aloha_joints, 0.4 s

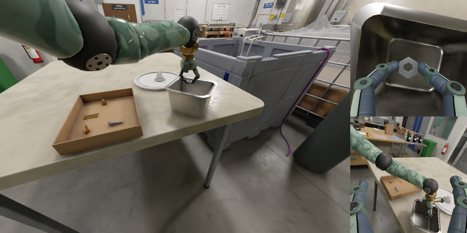R joints 51 19 -9 91 113 -92 29, 398 -53 424, -18 98 -9, 93 20 32, 83, tips 0 -49 96, 0 49 97. L joints 53 21 -42 58 -145 75 -63, 552 182 113, 37 3 -93, 9 -100 1, 18, tips 0 14 96, 0 -14 97. Torso joints 570. Camera 111 37 293, 72 34 -61, 42 -91 0
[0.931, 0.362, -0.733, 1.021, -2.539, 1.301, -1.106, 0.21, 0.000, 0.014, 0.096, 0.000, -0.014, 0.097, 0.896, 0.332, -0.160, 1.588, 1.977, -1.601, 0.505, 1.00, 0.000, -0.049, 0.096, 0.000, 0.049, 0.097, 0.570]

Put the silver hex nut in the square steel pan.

[0.912, 0.272, -0.769, 0.747, -2.562, 1.047, -1.150, 0.04, 0.000, 0.007, 0.093, 0.000, -0.004, 0.093, 0.896, 0.332, -0.160, 1.588, 1.978, -1.601, 0.505, 1.00, 0.000, -0.049, 0.096, 0.000, 0.049, 0.097, 0.570]
